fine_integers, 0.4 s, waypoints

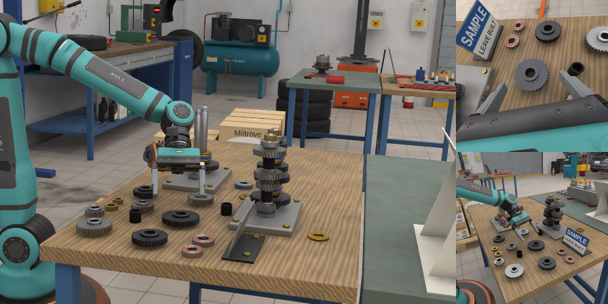R 549 -94 70, 23 -66 -71, -94 -33 0, 107. Base. Camera 983 -1557 536, -20 95 -23, 97 22 5
54907,-9413,6970,20891,-14735,8563,10718,0,0,0

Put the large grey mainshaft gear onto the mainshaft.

56669,-13004,2114,20889,-14673,8639,10718,9,0,-1
